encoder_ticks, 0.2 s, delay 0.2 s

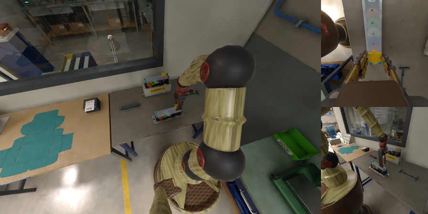R joints 15 0 37 106 0 37 -104, 467 -119 140, 0 0 -100, 100 -3 0, 44. Torso joints 273. Base. Camera 43 168 891, 51 -17 -84, -31 -95 0
2223,2046,2466,3256,2050,2471,869,44,273,0,0,2048

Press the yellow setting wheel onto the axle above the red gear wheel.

2222,2047,2468,3256,2048,2466,871,35,273,0,0,2048
